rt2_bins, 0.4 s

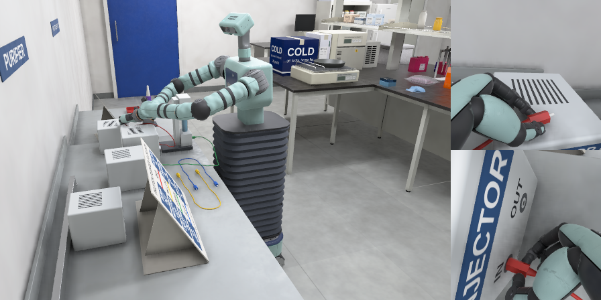R 609 -28 894, 62 68 -39, -2 -48 -88, 7, tips 15 23 91, 15 49 93, 5 38 53. L 650 -38 998, 11 -79 -60, -99 -14 0, 2, tips 16 -29 104, 15 -49 105, 6 -38 53. Base. Camera 712 1757 1582, -29 -87 -39, -95 32 1

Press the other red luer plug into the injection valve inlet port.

0 127 127 128 128 128 128 212 128 127 128 128 135 127 128 127 134 128 128 129 128 128 128 255 128 128 128 128 128 128 128 128 128 128 128 128
